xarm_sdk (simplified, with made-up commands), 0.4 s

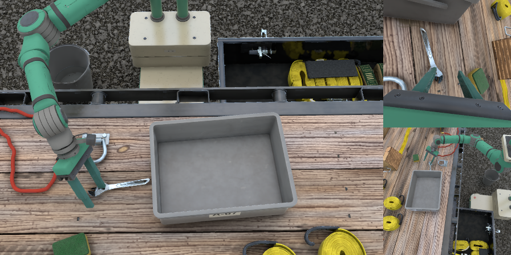R 772 -174 467, 45 29 -85, 89 -27 38, 70. Camera 1189 126 1675, -47 -1 -88, 1 100 -1
arm.set_servo_cartesian([772.0, -174.3, 467.2, 156.0, -22.3, 82.8])
arm.set_gripper_position(463)

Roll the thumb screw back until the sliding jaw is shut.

arm.set_servo_cartesian([773.6, -166.1, 469.5, 155.7, -22.0, 83.0])
arm.set_gripper_position(464)
